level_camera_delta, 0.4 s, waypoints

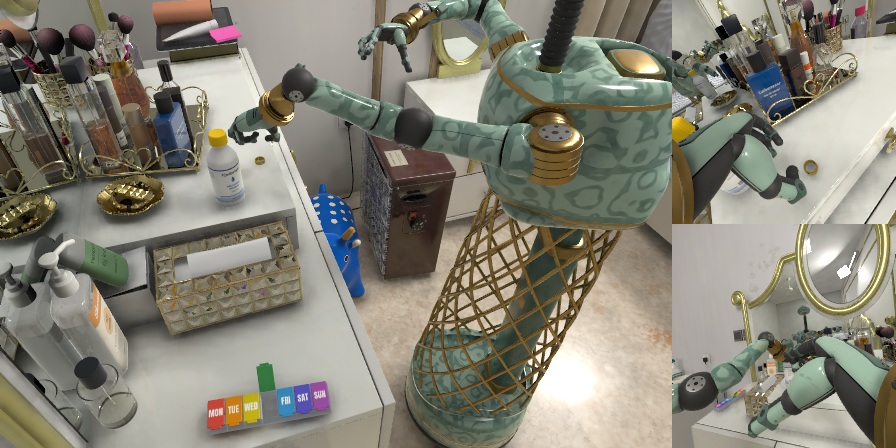R 100 406 910, -2 41 -91, -89 -42 -17, 81, tips 13 -10 103, 18 89 104, 3 90 105. L -164 522 795, 0 92 38, 100 -2 6, 21, tips 14 -16 90, 14 -62 92, 5 -37 62. Camera 1614, -1 69 73, 100 1 0

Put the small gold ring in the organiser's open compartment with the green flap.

R500500500500500500500 L495566520499506502501t500500500i500500500m500500500
